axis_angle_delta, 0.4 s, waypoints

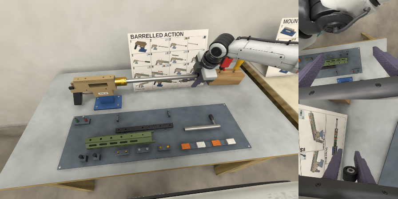R 610 -290 885, 34 0 -94, -94 0 -34, 32. L 167 256 1209, 0 0 -100, 0 100 0, 128. Base. Head -6 51. Camera 147 -8 1341, 63 -7 -78, -10 -99 0

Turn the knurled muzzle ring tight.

right position: -3.2 -0.1 6.6; rotation: 0.40 -0.90 -0.20 0.2; gripper: 3.1
left position: -0.1 0.0 0.0; rotation: -0.02 -1.00 0.04 0.1
base: 0.0 0.0 0.0
